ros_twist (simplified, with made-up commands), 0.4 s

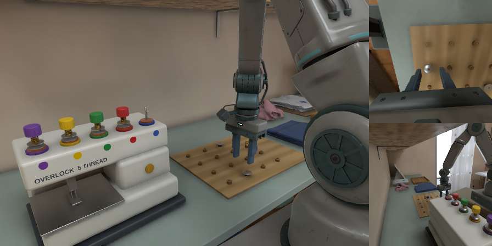R 415 -175 74, 0 1 -100, 100 8 0, 43. Base. Camera -44 329 418, 79 -51 -34, -55 -83 -2

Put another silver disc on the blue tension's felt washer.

twist: {linear: {x: -0.011, y: -0.028, z: -0.028}, angular: {x: 0.00, y: 0.00, z: 0.00}}
gripper: {position: 0.043}
cmd_vel: {linear: {x: 0.000, y: 0.000}, angular: {z: 0.000}}
